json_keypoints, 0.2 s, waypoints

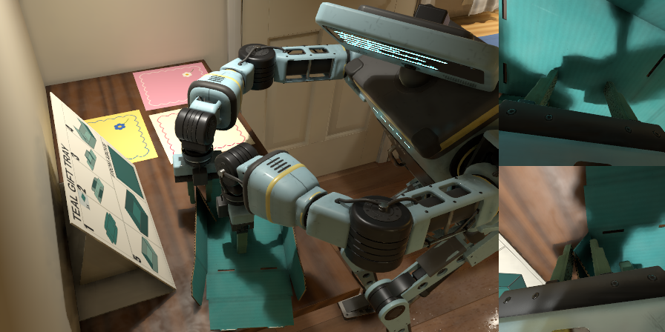R 626 -59 38, 0 0 -100, -99 12 0, 27. L 567 59 15, 0 0 -100, 9 100 0, 75. Base. Camera 768 738 823, -24 -72 -65, -95 30 2
{"right": {"points": [625.5, -58.8, 157.7, 649.2, -62.0, 37.8, 602.2, -56.1, 37.7]}, "left": {"points": [567.1, 59.1, 134.8, 571.1, 106.7, 14.9, 562.5, 11.8, 14.8]}, "base": [0.0, 0.0, 0.000]}

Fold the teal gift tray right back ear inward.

{"right": {"points": [621.5, -60.8, 157.7, 653.3, -66.7, 37.8, 590.1, -55.4, 37.6]}, "left": {"points": [567.2, 57.4, 125.9, 570.9, 106.2, 6.2, 561.9, 10.4, 5.5]}}
